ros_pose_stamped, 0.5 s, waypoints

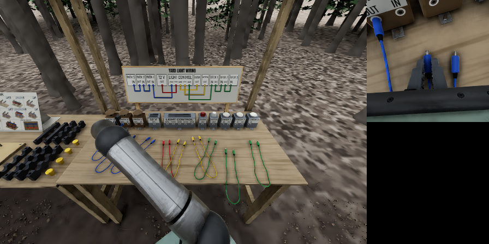R 770 82 27, 43 -44 -79, -72 -69 0, 11. Head -33 39. Camera 4 104 666, 65 -42 -63, -54 -84 0
pose: {position: {x: 0.7701, y: 0.0820, z: 0.0269}, orientation: {x: 0.870, y: -0.370, z: 0.299, w: 0.127}}
gripper: {position: 0.0114}
head: {pan: -0.572, tilt: 0.678}

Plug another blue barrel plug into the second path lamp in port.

pose: {position: {x: 0.8203, y: 0.0672, z: 0.0495}, orientation: {x: 0.904, y: -0.279, z: 0.309, w: 0.097}}
gripper: {position: 0.0004}
head: {pan: -0.574, tilt: 0.678}
